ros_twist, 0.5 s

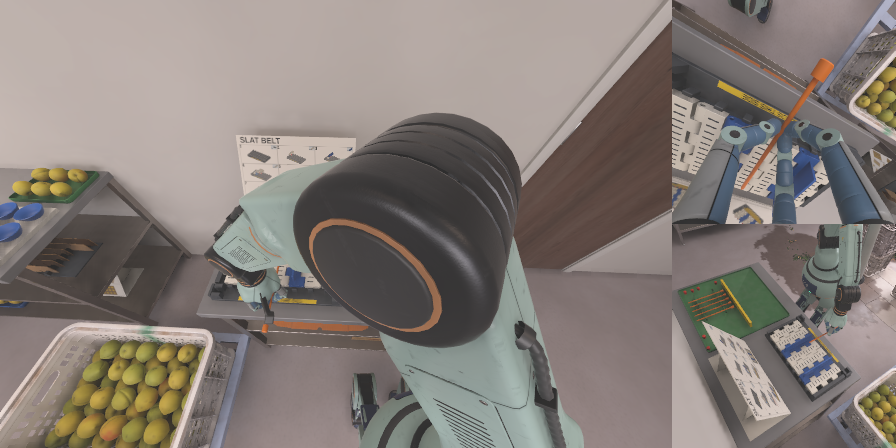R 247 398 901, 1 0 -100, 1 100 0, 1, tips 0 -12 147, 5 4 146, -6 5 145. Base. Head 2 53. Camera 48 213 1498, 61 2 -79, 4 -100 0

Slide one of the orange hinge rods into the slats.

twist: {linear: {x: -0.135, y: 0.219, z: -0.037}, angular: {x: 0.00, y: 0.00, z: 0.00}}
gripper: {position: 0.000}
thumb: {thumb_x: 0.000, thumb_y: 0.000, thumb_z: 0.000}
index: {index_x: 0.000, index_y: 0.000, index_z: 0.000}
middle: {middle_x: 0.000, middle_y: 0.000, middle_z: 0.000}
cmd_vel: {linear: {x: 0.000, y: 0.000}, angular: {z: 0.000}}
head: {pan: 0.00, tilt: 0.00}
